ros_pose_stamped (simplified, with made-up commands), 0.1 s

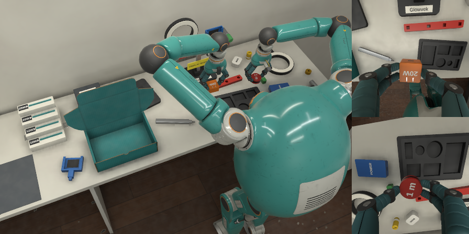R 386 -120 113, 0 1 -100, 10 100 1, 40, tips 0 -29 145, 12 28 146, -12 28 146. L 359 122 194, 1 0 -100, -10 -100 0, 39, tips 0 28 145, 12 -28 147, -12 -28 147. Base. Camera -480 643 1307, 54 -23 -81, -39 -92 0
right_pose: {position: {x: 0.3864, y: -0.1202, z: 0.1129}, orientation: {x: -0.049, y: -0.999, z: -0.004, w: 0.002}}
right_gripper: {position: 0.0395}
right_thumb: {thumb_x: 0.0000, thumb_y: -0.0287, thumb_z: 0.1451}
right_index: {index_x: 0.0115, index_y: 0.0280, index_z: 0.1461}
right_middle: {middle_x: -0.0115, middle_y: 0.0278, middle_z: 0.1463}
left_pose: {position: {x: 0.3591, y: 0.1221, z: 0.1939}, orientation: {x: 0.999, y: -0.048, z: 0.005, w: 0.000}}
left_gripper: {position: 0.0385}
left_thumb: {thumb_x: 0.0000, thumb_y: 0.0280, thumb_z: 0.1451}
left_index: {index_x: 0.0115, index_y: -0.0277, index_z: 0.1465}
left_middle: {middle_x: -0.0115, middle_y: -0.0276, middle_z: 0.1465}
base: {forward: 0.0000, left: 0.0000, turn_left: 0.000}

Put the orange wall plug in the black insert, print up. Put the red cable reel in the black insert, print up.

right_pose: {position: {x: 0.3759, y: -0.1092, z: 0.1089}, orientation: {x: -0.049, y: -0.999, z: -0.004, w: 0.002}}
right_gripper: {position: 0.0251}
right_thumb: {thumb_x: 0.0000, thumb_y: -0.0127, thumb_z: 0.1404}
right_index: {index_x: 0.0115, index_y: 0.0145, index_z: 0.1424}
right_middle: {middle_x: -0.0115, middle_y: 0.0152, middle_z: 0.1433}
left_pose: {position: {x: 0.3592, y: 0.1219, z: 0.1941}, orientation: {x: 0.999, y: -0.048, z: 0.005, w: 0.000}}
left_gripper: {position: 0.0236}
left_thumb: {thumb_x: 0.0000, thumb_y: 0.0129, thumb_z: 0.1406}
left_index: {index_x: 0.0115, index_y: -0.0144, index_z: 0.1435}
left_middle: {middle_x: -0.0115, middle_y: -0.0143, middle_z: 0.1434}
